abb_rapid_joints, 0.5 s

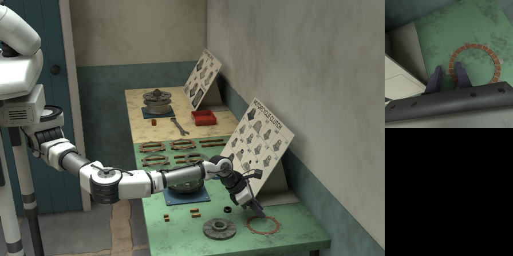R joints 61 84 -88 77 68 -55 -152, 936 -254 20, 61 -7 -79, -13 -99 -1, 30. Torso joints 612. Base. Camera 483 -1480 848, 17 91 -38, 98 -18 -1
MoveAbsJ [61.4,84.1,-88.0,76.5,67.8,-55.5,-152.5], vmax, fine, tool0;
g_MoveTo 29.7;
Set_torso [612.2];
Set_base [0.0,0.0,0.0];

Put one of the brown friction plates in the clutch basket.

MoveAbsJ [61.2,83.6,-88.3,76.1,67.6,-55.3,-152.7], vmax, fine, tool0;
g_MoveTo 0.0;
Set_base [0.1,0.2,0.0];
